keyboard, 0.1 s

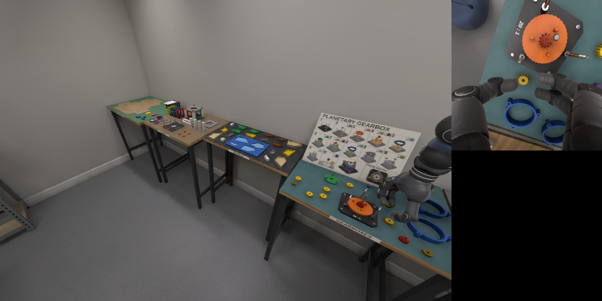R 643 551 395, -1 100 0, 28 1 96, 30, tips 0 -27 159, 15 25 160, -15 25 160. Base. Camera 615, 0 56 83, 100 1 0

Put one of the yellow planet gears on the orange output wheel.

> d4 f10 s4 e5
